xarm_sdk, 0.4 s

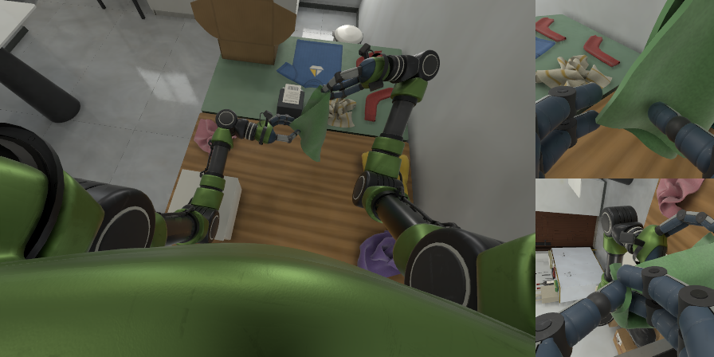R 550 -90 411, -18 87 -47, 31 -40 -86, 0, tips 0 -5 144, 12 3 146, -12 5 147. L 548 -15 221, 50 -83 -25, -83 -54 12, 34, tips 0 27 146, 12 -25 147, -12 -25 147. Base. Camera 89 8 871, 35 5 -93, 15 -99 0
right.set_servo_cartesian([549.5, -89.6, 410.8, -118.5, -11.5, 18.0])
right.set_gripper_position(0)
right.move_thumb(0.0, -4.8, 144.0)
right.move_index(11.5, 3.2, 146.1)
right.move_middle(-11.5, 5.1, 146.9)
left.set_servo_cartesian([547.7, -14.8, 220.9, 153.7, -73.6, -31.5])
left.set_gripper_position(232)
left.move_thumb(0.0, 26.5, 146.0)
left.move_index(11.5, -25.1, 147.0)
left.move_middle(-11.5, -25.0, 146.8)
base.move(0.0, 0.0, 0.0)

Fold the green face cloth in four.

right.set_servo_cartesian([549.6, -89.3, 410.9, -118.4, -11.5, 18.1])
right.move_thumb(0.0, 24.6, 124.7)
right.move_index(11.5, -20.3, 132.4)
right.move_middle(-11.5, -21.4, 131.1)
left.set_servo_cartesian([549.3, -17.2, 220.6, 152.2, -73.7, -30.8])
left.set_gripper_position(231)
left.move_thumb(0.0, 26.5, 145.5)
left.move_index(11.5, -25.1, 146.9)
left.move_middle(-11.5, -25.1, 146.8)
base.move(0.0, 0.2, 0.0)
